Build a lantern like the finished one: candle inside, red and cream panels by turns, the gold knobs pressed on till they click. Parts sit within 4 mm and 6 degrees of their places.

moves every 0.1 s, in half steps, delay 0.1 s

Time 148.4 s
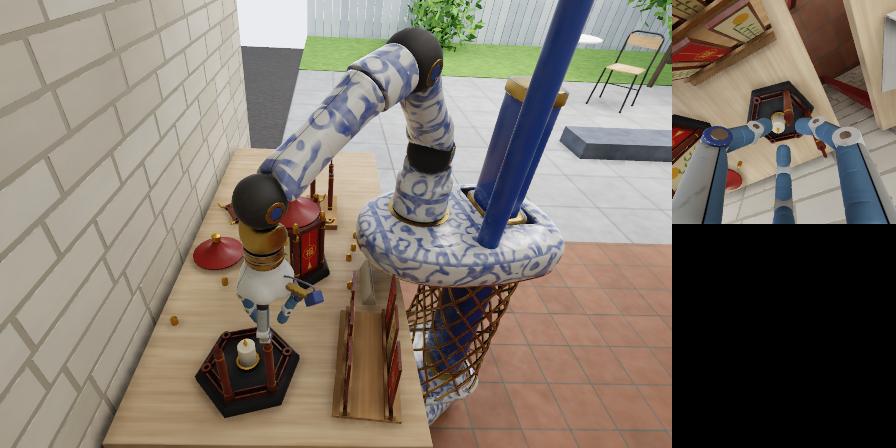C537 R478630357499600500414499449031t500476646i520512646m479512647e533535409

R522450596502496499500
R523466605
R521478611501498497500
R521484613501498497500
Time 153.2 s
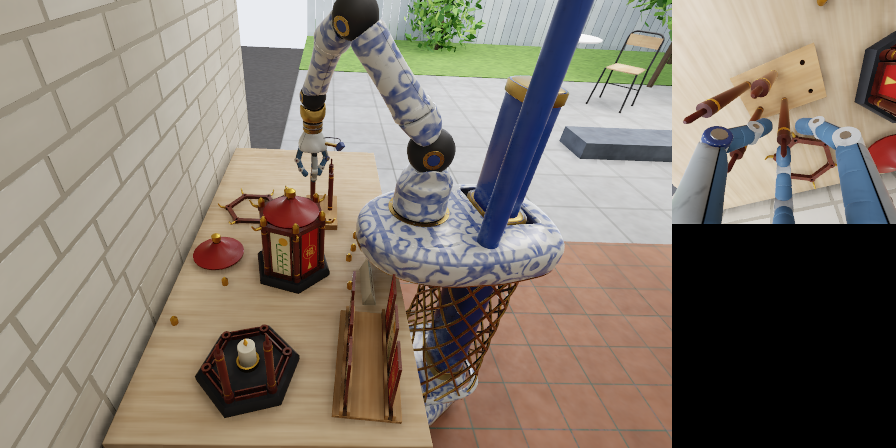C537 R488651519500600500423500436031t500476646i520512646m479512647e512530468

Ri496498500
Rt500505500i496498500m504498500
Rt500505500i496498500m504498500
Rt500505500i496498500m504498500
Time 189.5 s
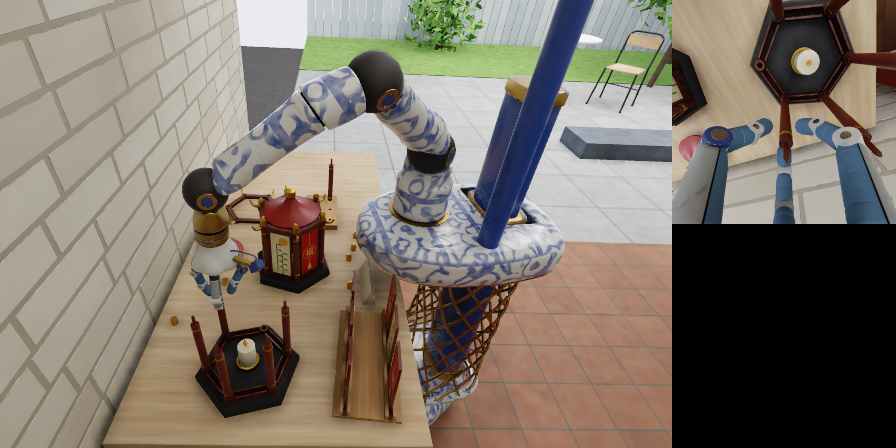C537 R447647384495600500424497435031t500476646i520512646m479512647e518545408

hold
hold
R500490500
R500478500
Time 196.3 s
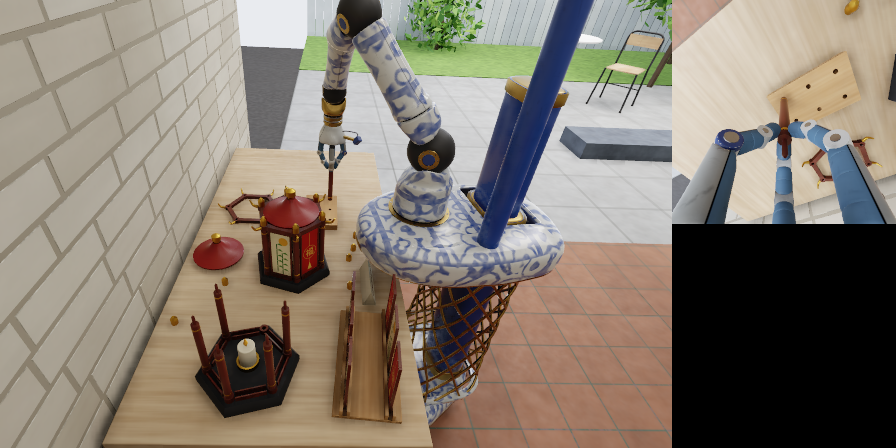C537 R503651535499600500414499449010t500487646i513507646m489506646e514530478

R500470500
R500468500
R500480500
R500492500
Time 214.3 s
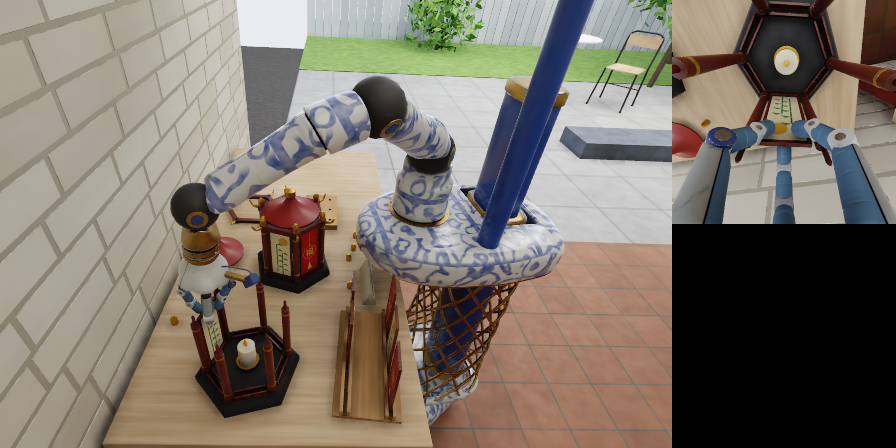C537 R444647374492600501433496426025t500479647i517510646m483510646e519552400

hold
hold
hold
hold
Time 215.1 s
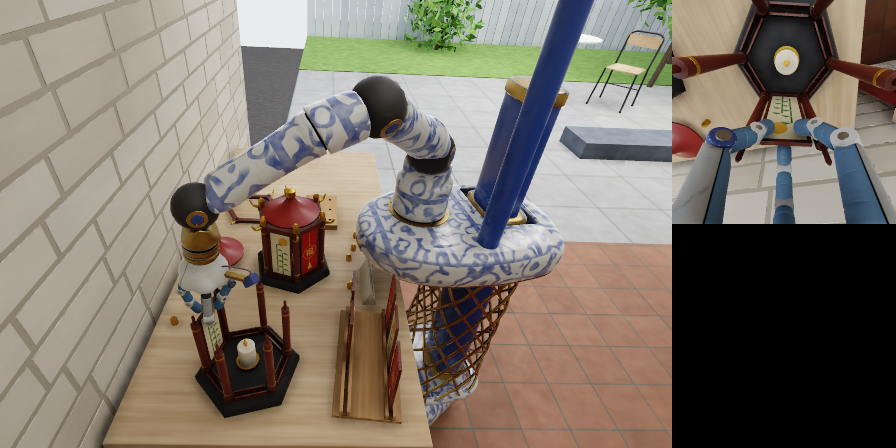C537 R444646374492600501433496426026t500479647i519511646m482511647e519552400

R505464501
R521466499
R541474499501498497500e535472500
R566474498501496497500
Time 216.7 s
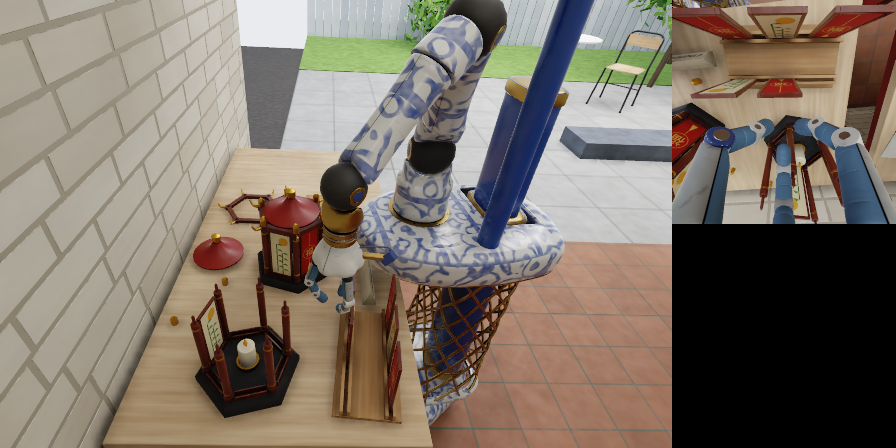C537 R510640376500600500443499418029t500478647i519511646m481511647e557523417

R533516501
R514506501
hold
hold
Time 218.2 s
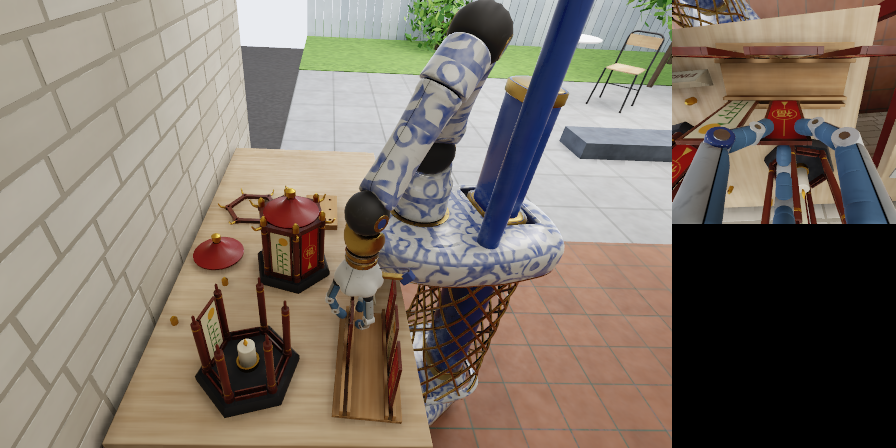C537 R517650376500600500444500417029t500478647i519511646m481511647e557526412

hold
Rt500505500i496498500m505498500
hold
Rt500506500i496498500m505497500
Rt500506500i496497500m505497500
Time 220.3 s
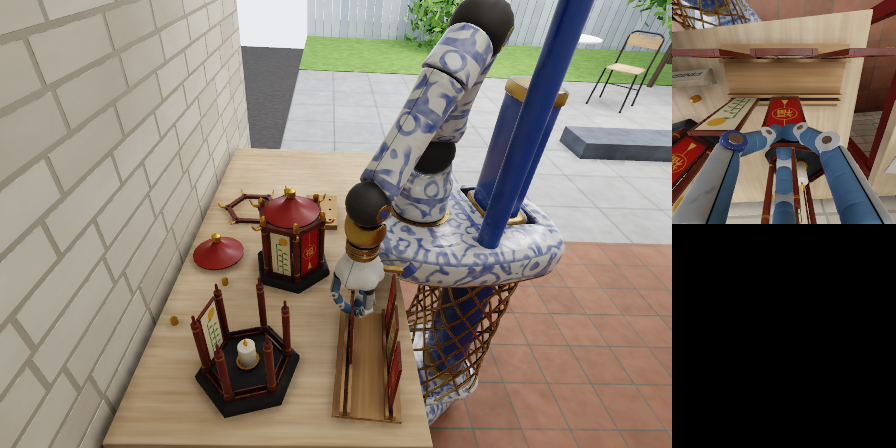C537 R516645377499600500444500417002t500491645i506501645m489506647e558524416

hold
hold
hold
R493488497
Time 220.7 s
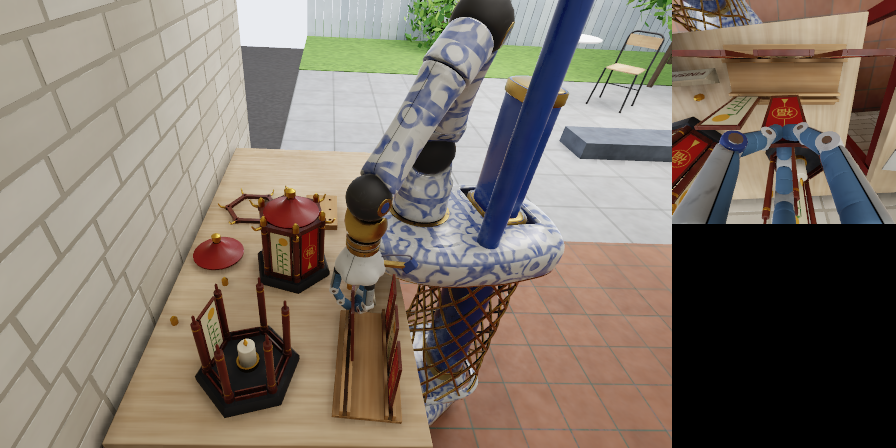C537 R516643377499600500444500417002t500491645i506501645m489506647e559523417

R484470496
R471442494500494500500e501488521
R463420492500488500500e499486531
R457406491500480500500e494484536
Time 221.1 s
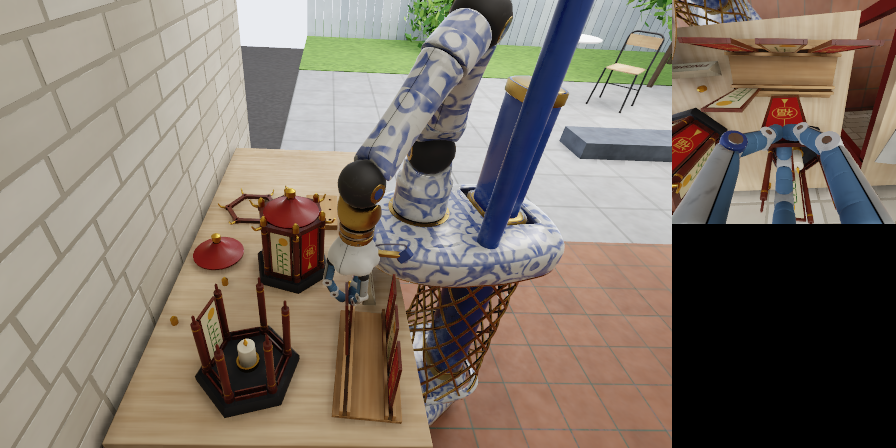C537 R511632375499600500448499415002t500491645i506501645m489506647e558521421

R449398493500474500500i488497494m515490491e488486535
R442398492498468501500
R438402493499466503500
R428412492499466503500
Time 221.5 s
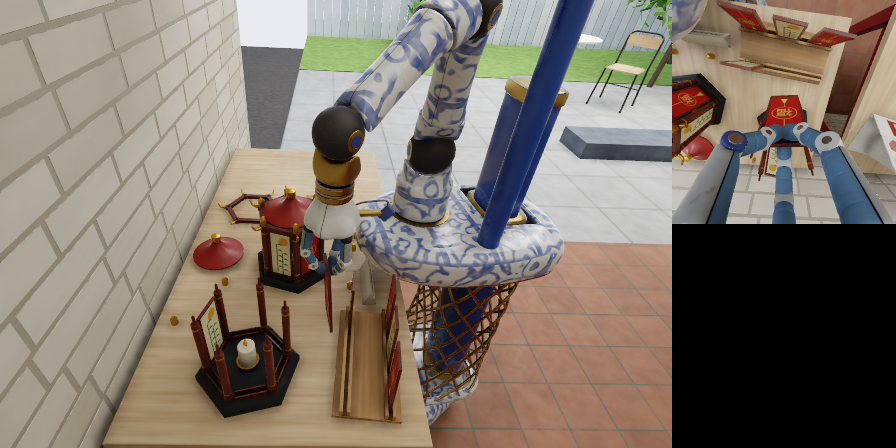C537 R499610374498600499467498406002t500491645i506502645m489506647e555519427

R416426492499466503500
R405456489499466503500
R398490484499466503500
R400528480500466504500e443542439
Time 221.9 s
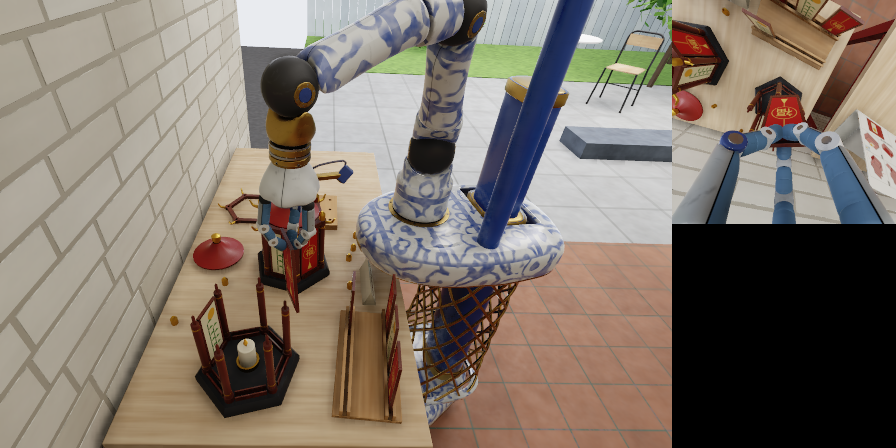C537 R480600371497600497491497400002t500491645i506502645m489506647e546523420

R408558478499468505500e442548441
R421580477498468504500
R428592477498470504500
R439600476498476504500
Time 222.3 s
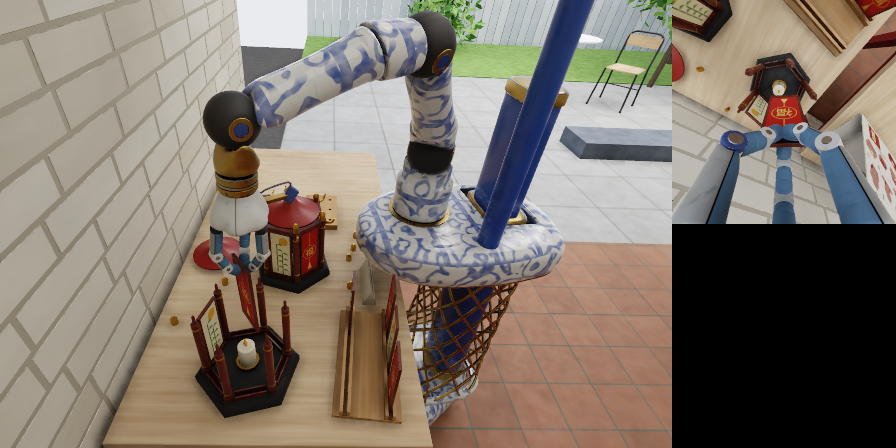C537 R464613367496600496512497401002t500491645i506502645m489506647e537531411

R451602476500484504500i488498494
R463596480499492503500
R473586486e471546471
R486562492
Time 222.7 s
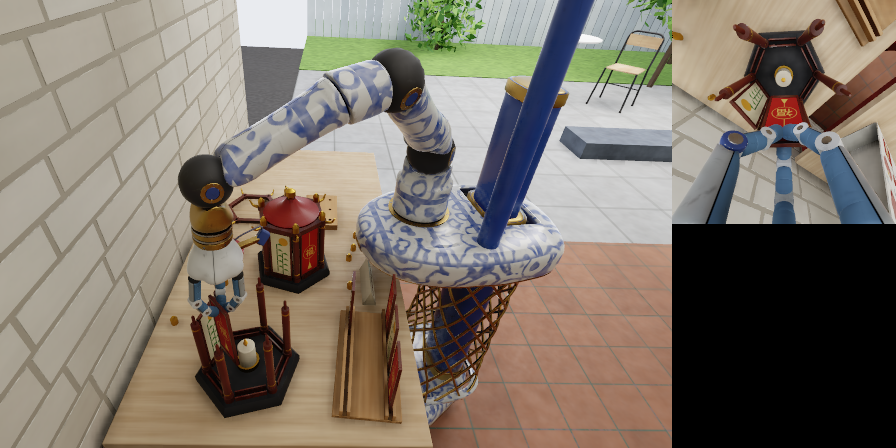C537 R454635363496600496522497402002t500491645i506502645m489506647e524545402

R495540496
R499518498
hold
R500500500
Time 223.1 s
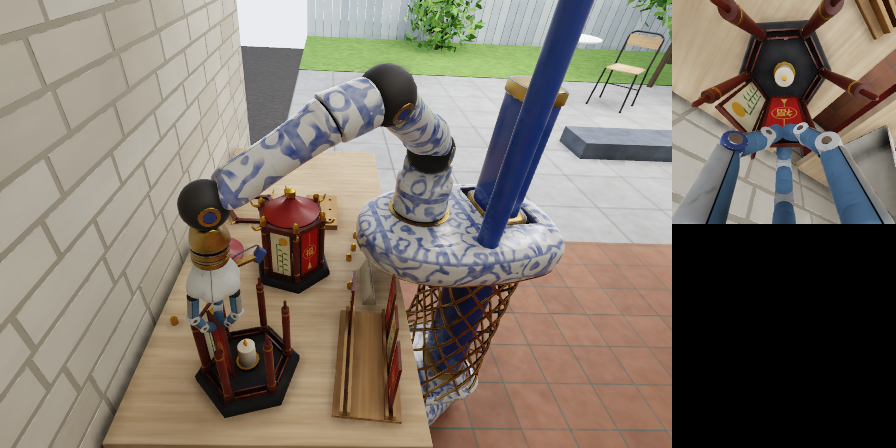C537 R453640362495600495522497402002t500491645i506502645m489506647e523548401

hold
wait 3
R487504487498498501500
R476508475498496501500t500508496i488499494m516490490
R478512478
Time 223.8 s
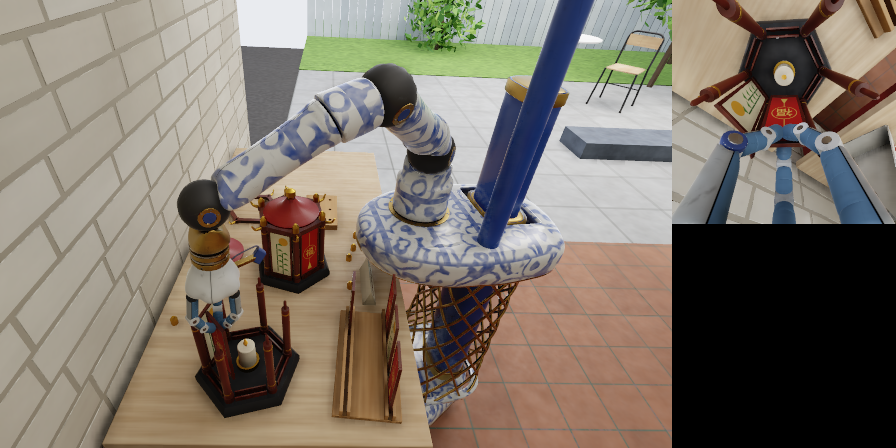C537 R452640361495600495522496403002t500491645i506502645m489506647e522549401

R488510488498498501500
R495510496
R499514498
R500518500
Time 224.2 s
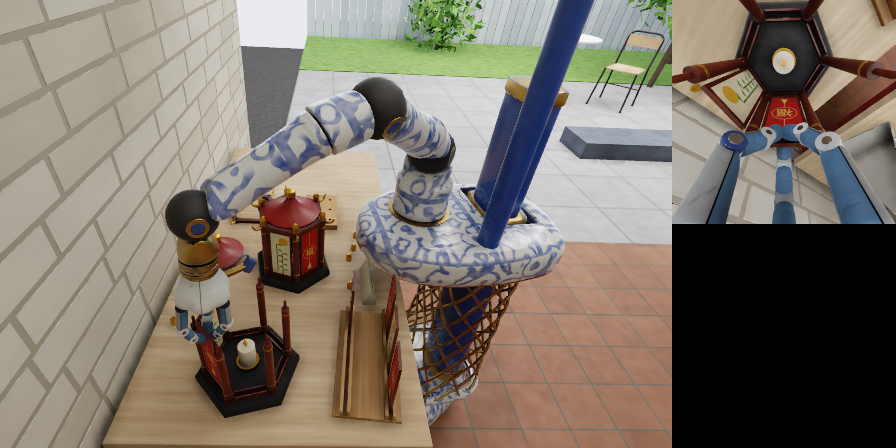C537 R449643358495600494524495403002t500491645i506502645m489506647e519553399

R500518500500498500500
R500512500500490500500
R498506501500482500500
hold
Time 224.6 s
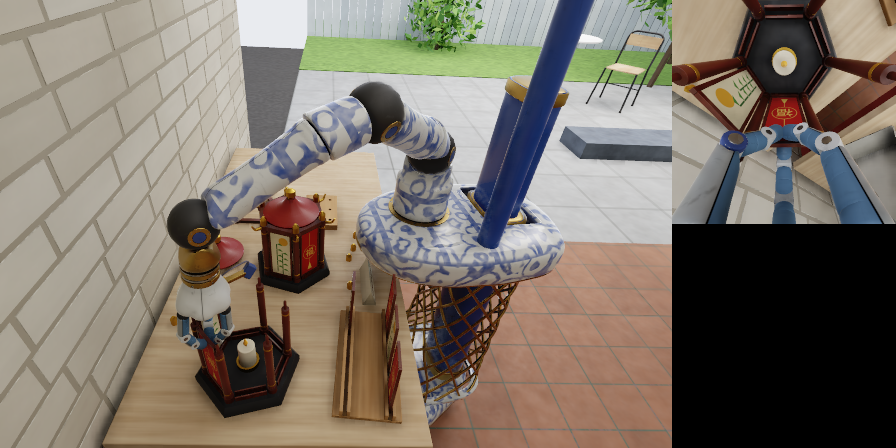C537 R449647357495600494529495404002t500491645i506502645m489506647e518554399

Ri488494492m515491491
R502500499500498500500
hold
hold
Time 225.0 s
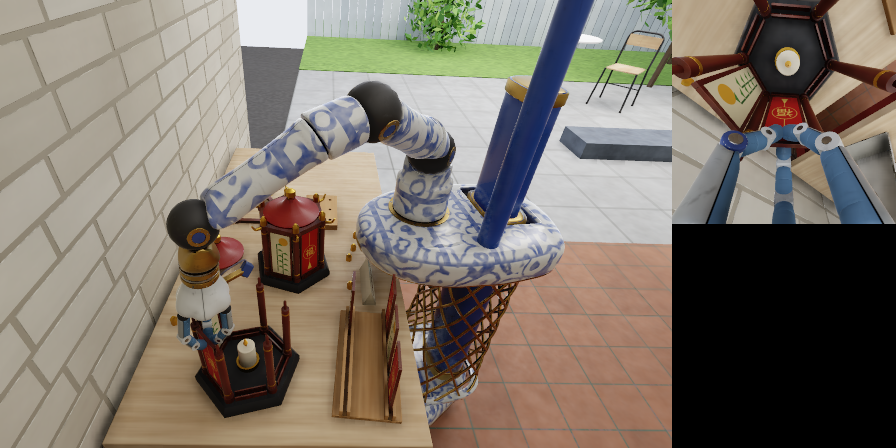C537 R449647357495600494532495406002t500491645i506502645m489506647e518554399

Ri489495493m515492491
Rt500503497i494498496m510495494
Rt500495500i504504500m500500498
Rt500489501i511508501m494504499
Rt500488502i513509502m493505500
Ri510507502
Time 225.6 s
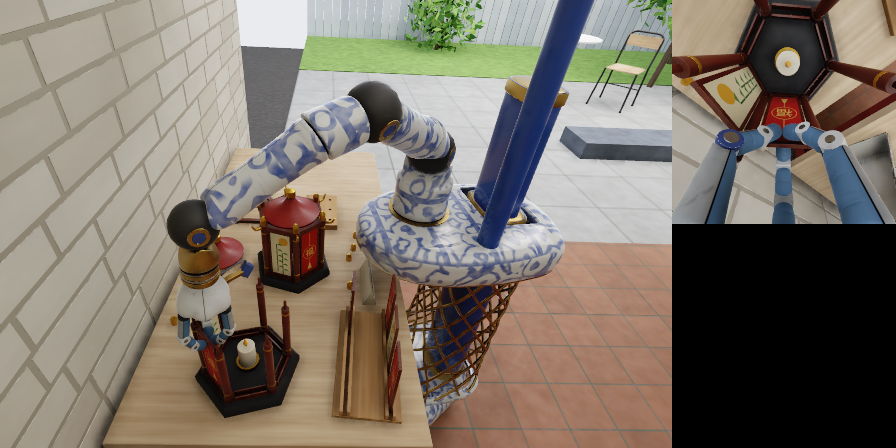C537 R449647357495600494533495406015t500484646i512506645m486508646e518554399

Ri505503501
Rt500500499i501501500m499500500
Rt500501500
hold
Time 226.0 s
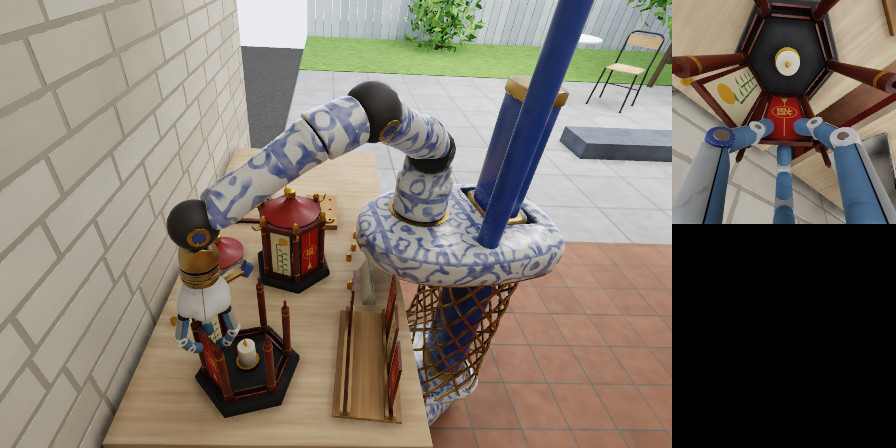C537 R449647357495600494533495406027t500478647i519511647m481511647e518554399

hold
R500492500t500499500i501500500m500501500
R500482500
R500470500
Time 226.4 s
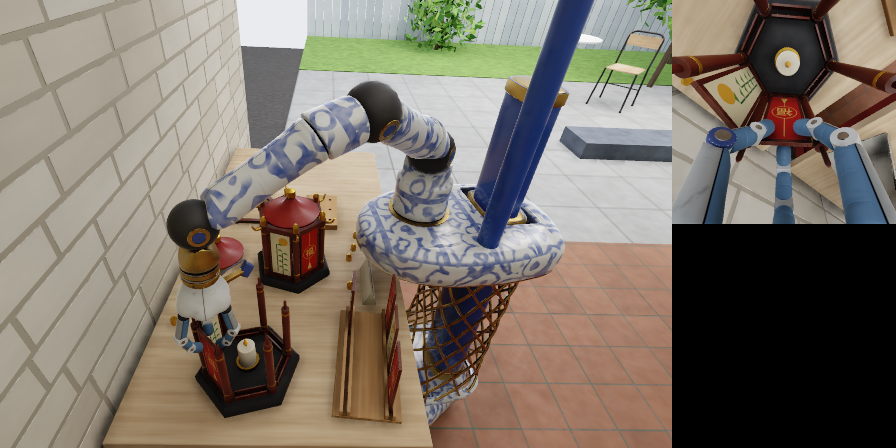C537 R449646357495600494533496406027t500479647i519511647m481511646e518554400

R503462501500502500500
R515464502500506500500
R531466505501510497500
R550464505501514497500e544464504
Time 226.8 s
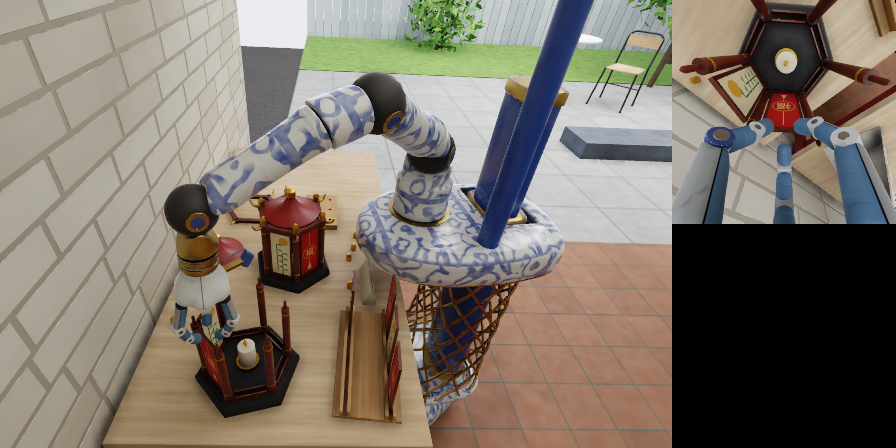C537 R451639358495600494530495405028t500478647i519511647m481511646e521549401

R568464504501520497500e559456505
R587466502501524497500e570450508
R599474499501528497500
R605486496502532496500
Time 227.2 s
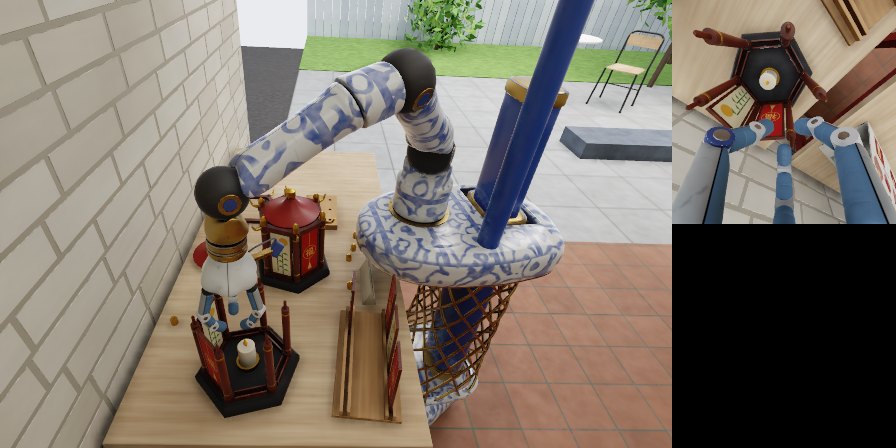C537 R464632358496600494518495402028t500478647i519511647m481511646e531541402

R604496492502534496500
R606506491502534496500
R606512491502534496500
R605518489502534496500e561488501
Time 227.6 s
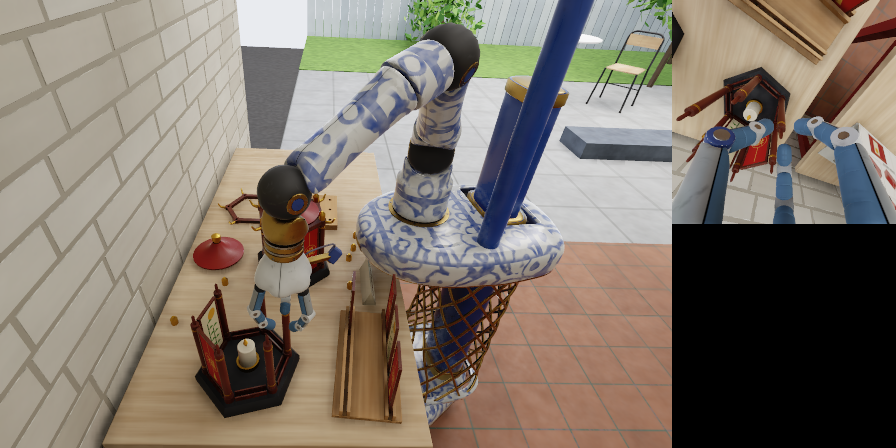C537 R489631356497600496490496401028t500478647i519511647m481511646e549532405

R603522490502534496500e560492499
R603524490501532497500e558494500
R602524491501532497500e555498502
R600526492501532497500e552500502
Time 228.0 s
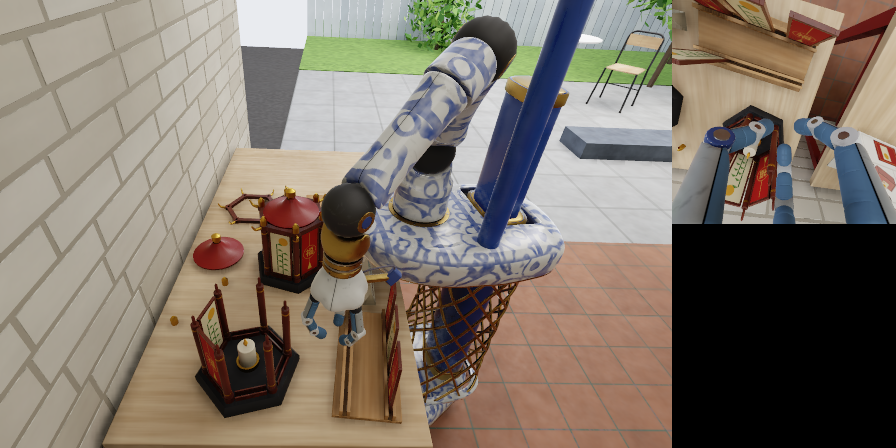C537 R512636354498600498466497406028t500478647i519511647m481511646e562531406

R598526493502528496500e550502503
R587522495501524497500
R572518497502520499500
R549514496502512499500
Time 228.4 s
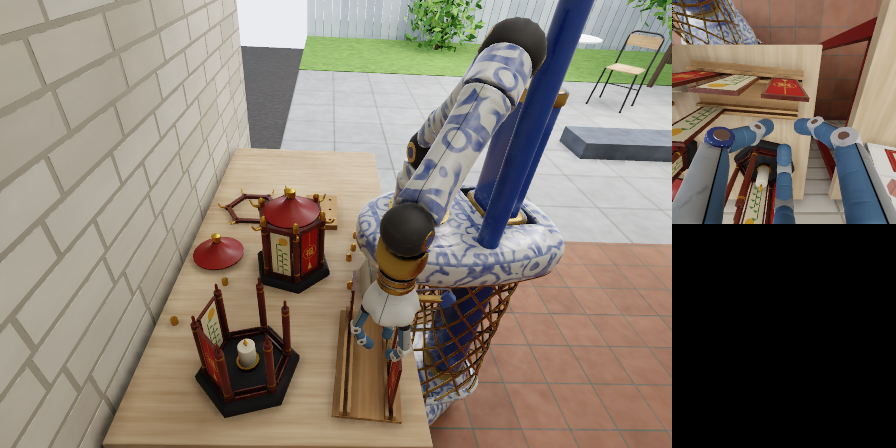C537 R530641353499600499450499414028t500478647i519511647m481511646e570531406

R530510499502506499500
R513504499499504498500
hold
hold
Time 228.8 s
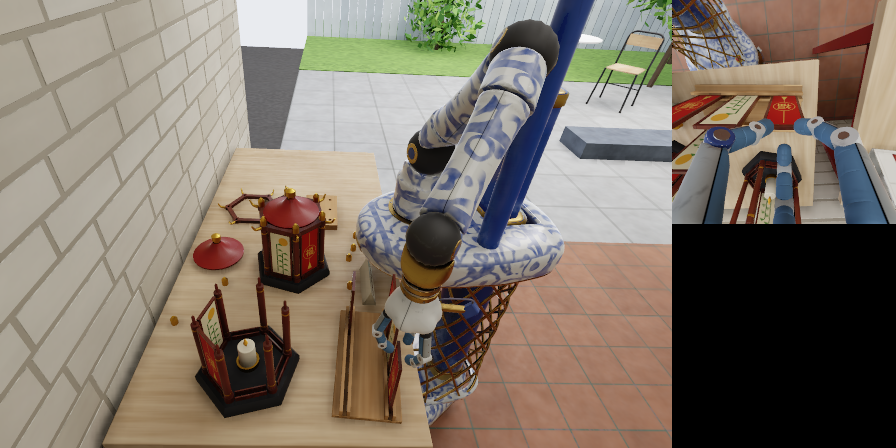C537 R537643352500600500444500417028t500478647i519511647m481511646e574531406

hold
hold
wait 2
R501514502
R504528502
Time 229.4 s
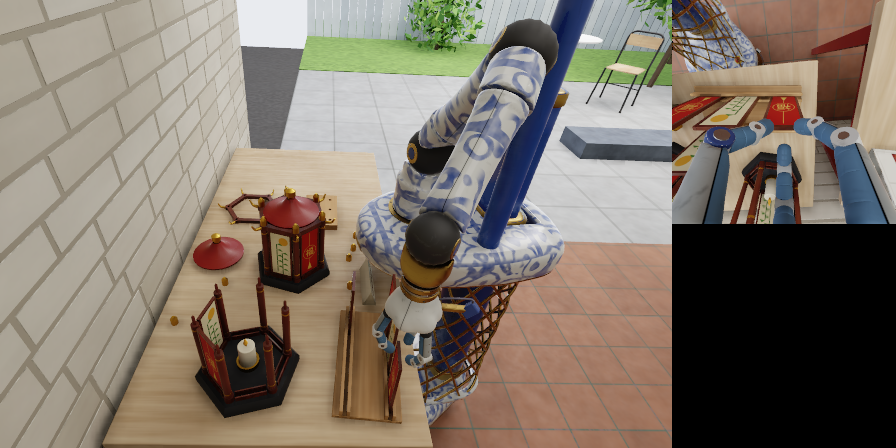C537 R537643352500600500444500417028t500478647i519511647m481511646e574532406

R503532501500498500500
R500528500
R498518501
hold
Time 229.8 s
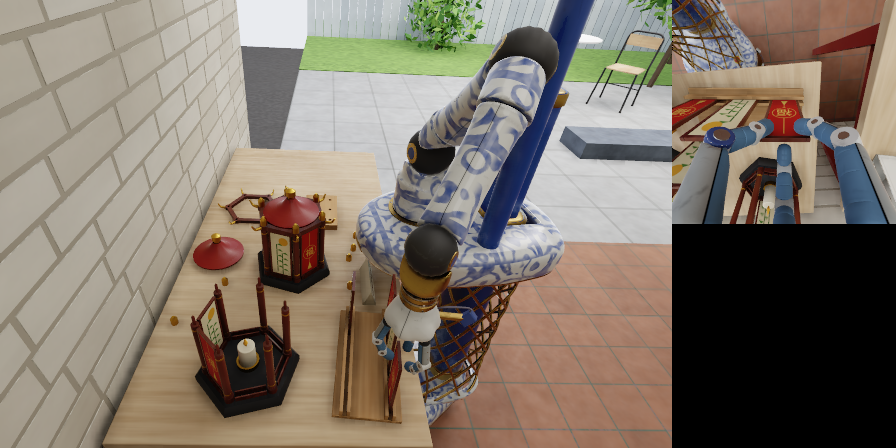C537 R538650352500600500445500417028t500478647i519511647m481511646e573534403

R501500502
hold
Rt500503500i497499500m502498500
Rt500505500i496498500m504497500
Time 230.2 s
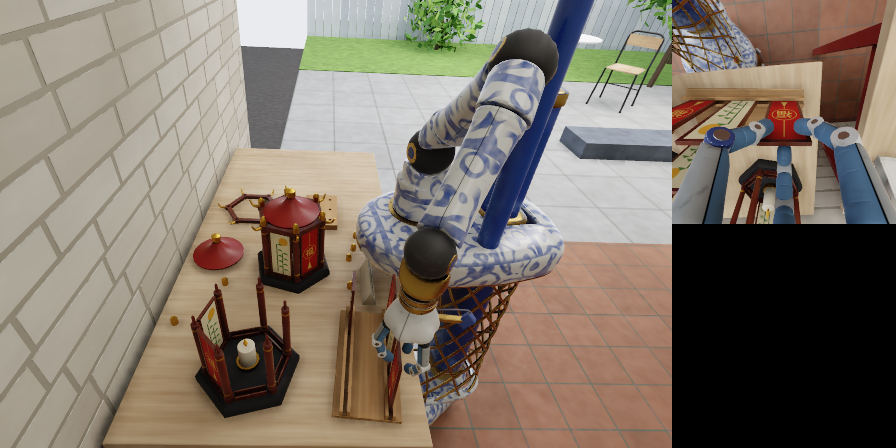C537 R538650352500600500445500417027t500479647i519510647m482511646e573534403

Rt500505500i496498500
Rt500505500i496498500m504498500
Rt500505500i496498500m504498500
Rt500505500i495498500m504498500
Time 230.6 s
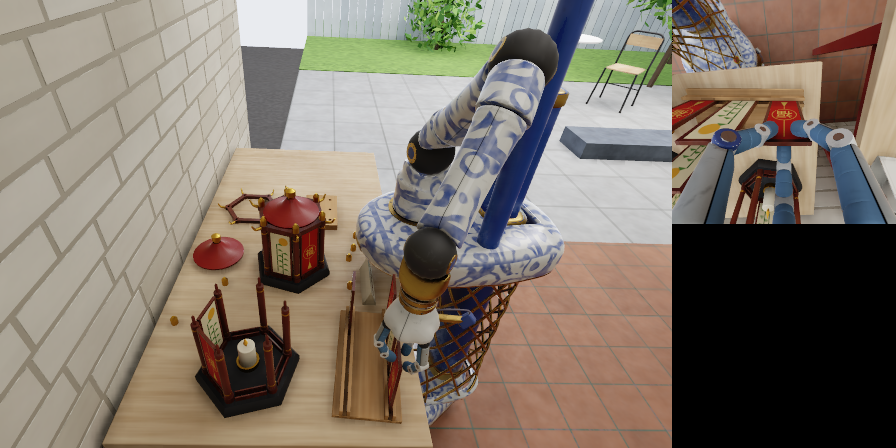C537 R538650353500600500445500417015t500485647i514508647m486508647e573534403

Rt500505500i495497500m504497500
Rt500505500i495497500m504497500
Rt500501500i495497500m500500499
Ri494497499m500500499
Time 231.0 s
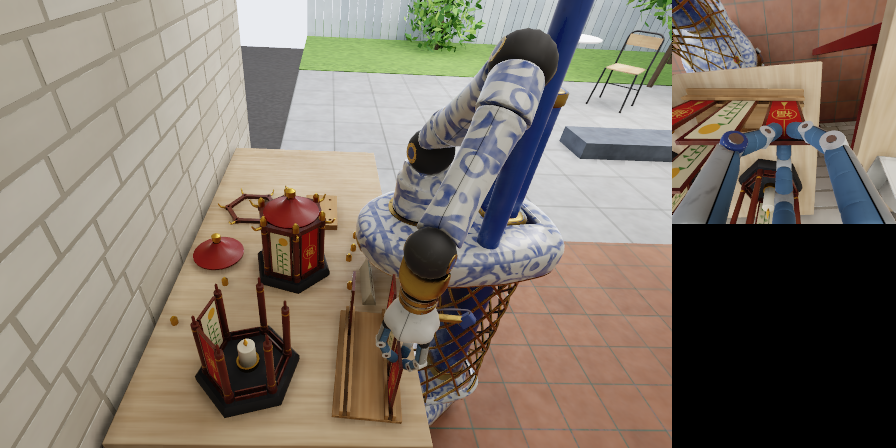C537 R538650353500600500445500417008t500489647i510505647m488507648e573534403

Rt500499499i494497499
Rt500506498i495497497m507496497
Rt500510496i491495494m513493494
Rt500512494i487494490m517491491
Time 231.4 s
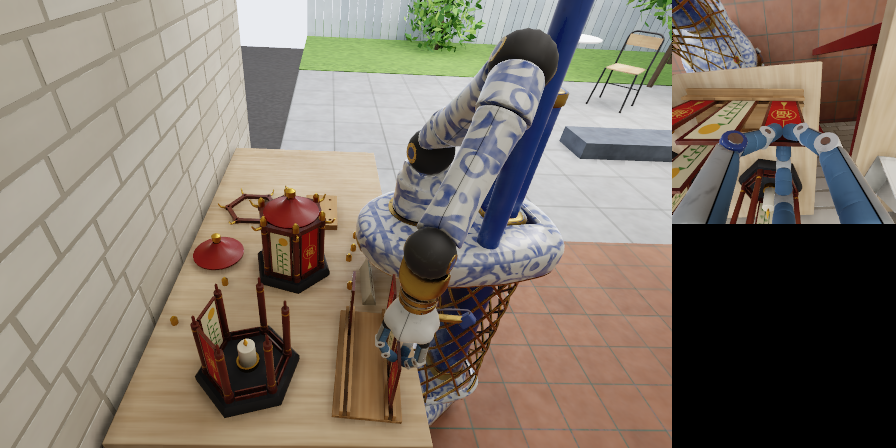C537 R538650353500600500445500417004t500491646i507503647m488507647e573534403

R500496500i487494491
R500486500
R500476500i488494492
R500466500
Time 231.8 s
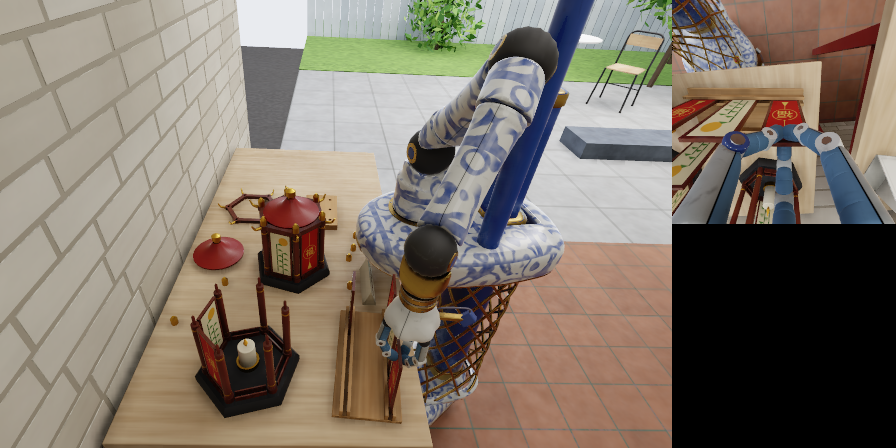C537 R538648353500600500445500417002t500492646i506502646m489507647e573533404

R500464500
R500476500
hold
Rm515490491
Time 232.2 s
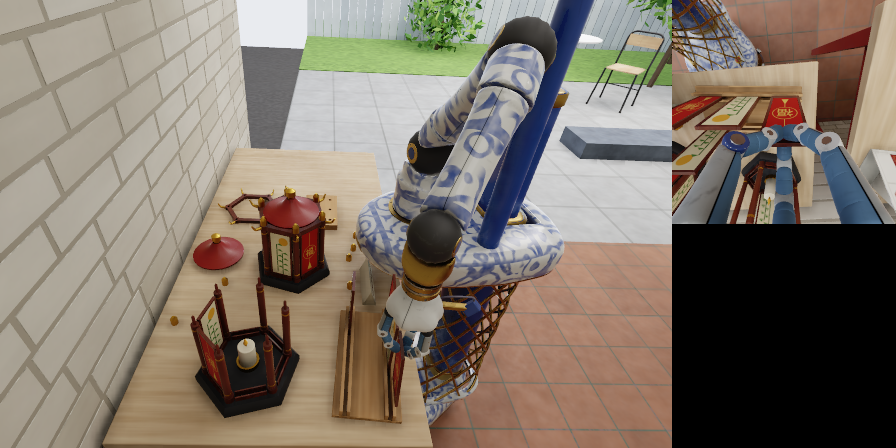C537 R538643353500600500445500417002t500492646i506502646m489507647e573531407

hold
R498498501i488495493
R491490505502504499500e504500500
R482478508502508499500
R466460513500514500500
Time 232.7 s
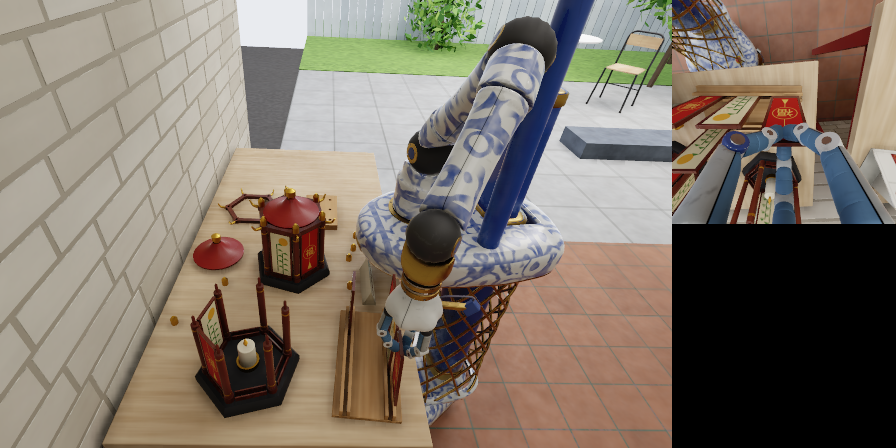C537 R536641353500600501443501418002t500492646i506502646m489507647e574530407

R448444522500520500500
R435432527501524502500
R431428529503528501500
R430426530503532501500
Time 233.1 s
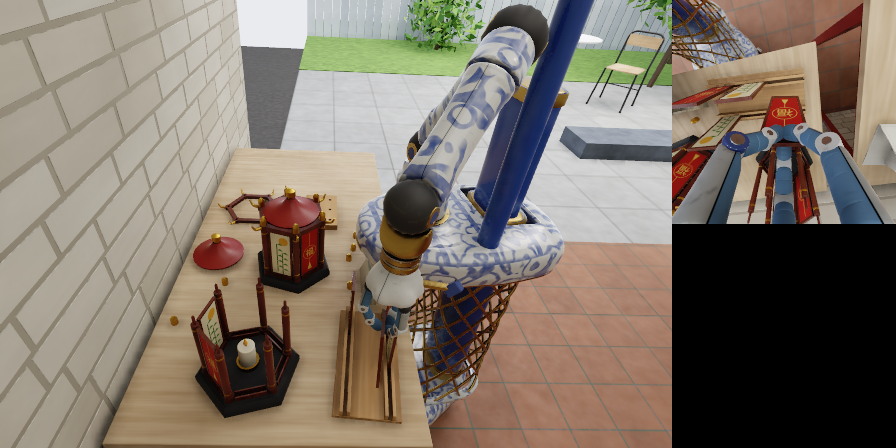C537 R527631357500600501433500426002t500492646i506502646m489507647e570527412

R428426531503534501500
R428428531501534502500e482492513
R425430530501534502500e484496505
R422432530503534501500
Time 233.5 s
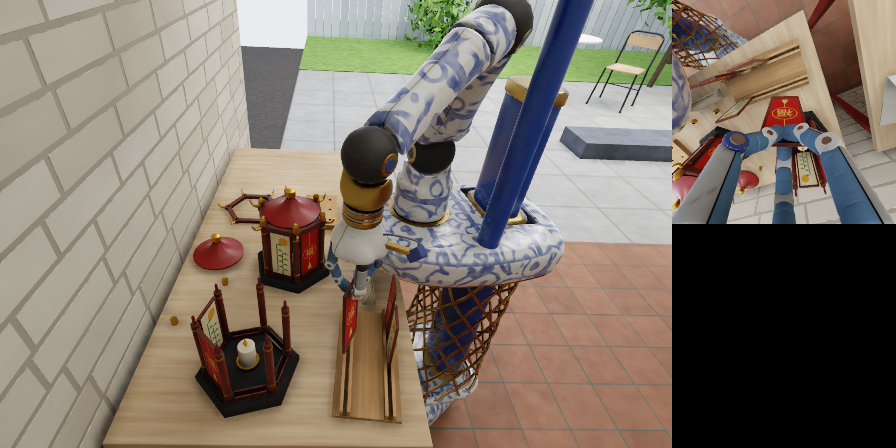C537 R512615364500600502417501444002t500492646i506502646m489507647e566524417

R418436530504536502500
R413446530502536503500
R409458531501536502500
R405484528501536502500
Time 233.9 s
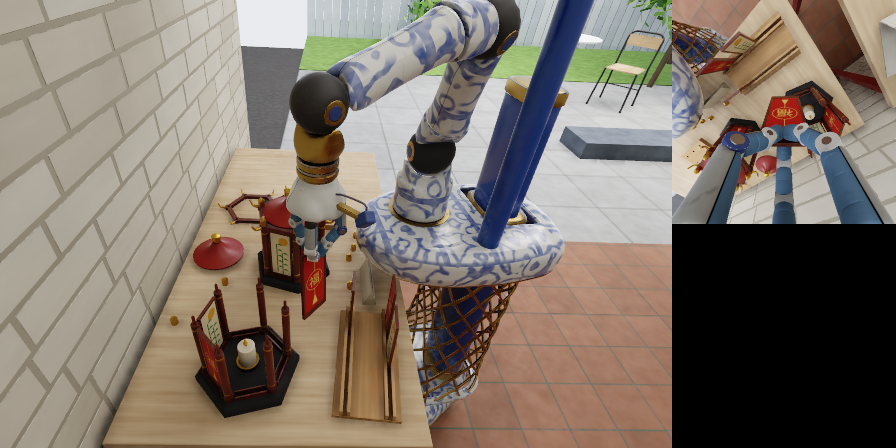C537 R494602370500600503405501467002t500492646i506502646m489507647e560524415

R403510525502534503500
R411540523502534503500e448544452
R421564519502534503500t500510495i489495494m515490491
R435582515502532503500
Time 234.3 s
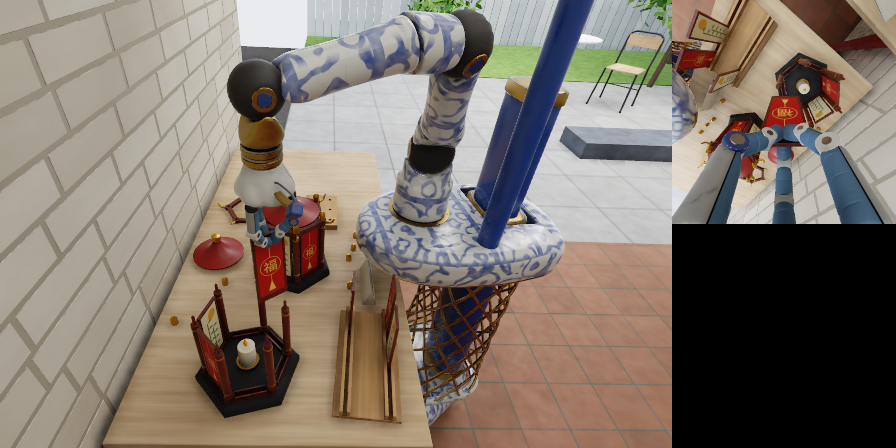C537 R472605377500600505400500496002t500492646i506502646m489507647e546534404

R445590514500532504500
R456596512500530504500
R467598508500526504500e472548465
R480590505500522504500e481544467
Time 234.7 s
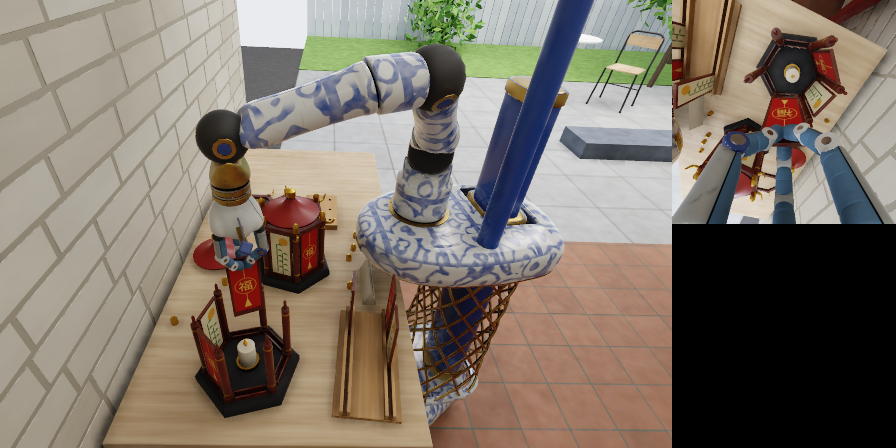C537 R461624379500600506402499519002t500492646i506502646m489507647e537544397

R489576504499516503500e487534478
R495554503
R498532501
R500514500
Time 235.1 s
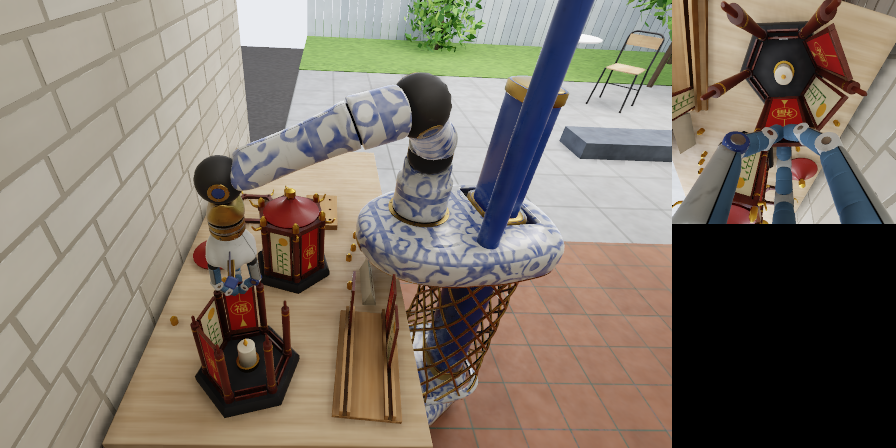C537 R458639380500600506404498528002t500492646i506502646m489507647e534550393

hold
hold
hold
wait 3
R497506518
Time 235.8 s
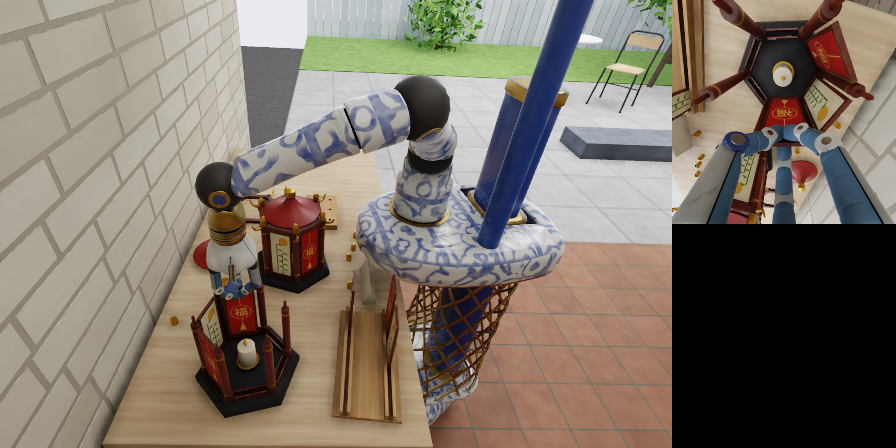C537 R458640380499600506404498528002t500492646i506502646m489507647e534550393

R494510534497500499500t500510494m514489491
R493512532
R497512518
R500516507
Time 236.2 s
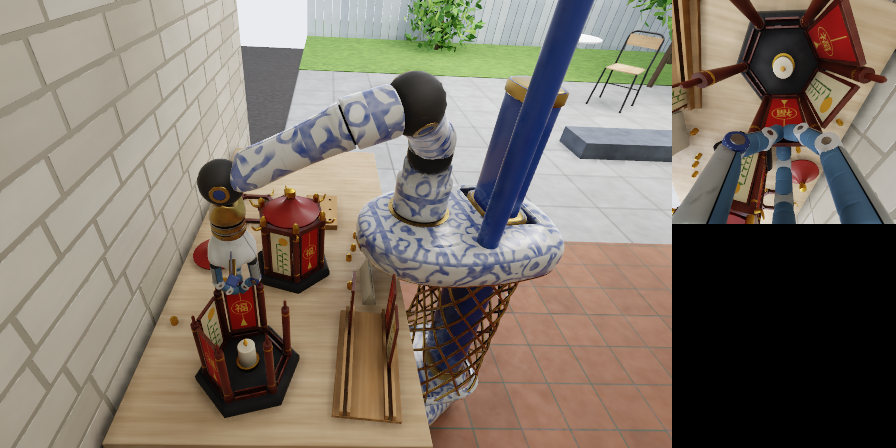C537 R457642385499600504404498528002t500492646i506502646m489506647e533549395

R500518504
R499516503
R500518500500498500500
R502518499502490499500i488494492
